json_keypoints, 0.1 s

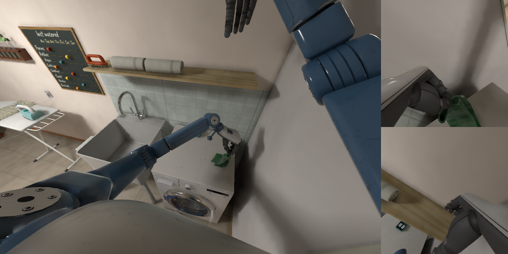R 829 101 816, 0 0 -100, 100 0 0, 136, tips 21 -15 175, 30 148 177, 6 149 178, -18 150 173, -40 147 146. L 735 -42 172, 2 -14 -99, -8 99 -14, 0, tips 23 -56 178, 31 -76 180, 5 -71 179, -18 -70 173, -39 -73 155. Camera 141 29 869, 70 26 -67, 34 -94 0
{"right": {"points": [829.1, 101.1, 935.8, 750.7, 101.0, 816.0, 907.0, 100.8, 815.7], "thumb": [21.2, -15.5, 175.3], "index": [29.9, 148.5, 177.0], "middle": [5.6, 149.2, 177.9], "ring": [-17.8, 149.7, 172.7], "little": [-39.9, 147.0, 145.9]}, "left": {"points": [733.0, -25.4, 290.8, 734.7, -32.3, 170.6, 736.3, -52.1, 173.4], "thumb": [22.9, -55.8, 178.0], "index": [31.3, -76.2, 179.6], "middle": [5.2, -70.6, 178.6], "ring": [-17.6, -69.8, 172.8], "little": [-39.5, -73.1, 155.0]}}

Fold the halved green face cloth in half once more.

{"right": {"points": [828.4, 101.5, 936.0, 750.2, 101.4, 816.1, 906.5, 101.2, 816.0]}, "left": {"points": [721.4, -8.9, 328.8, 722.5, -14.7, 208.5, 724.0, -35.0, 211.2], "thumb": [25.8, -94.4, 161.4], "index": [28.1, -53.4, 170.3], "middle": [6.5, -59.8, 173.1], "ring": [-17.6, -70.6, 172.8], "little": [-39.4, -73.4, 155.0]}}
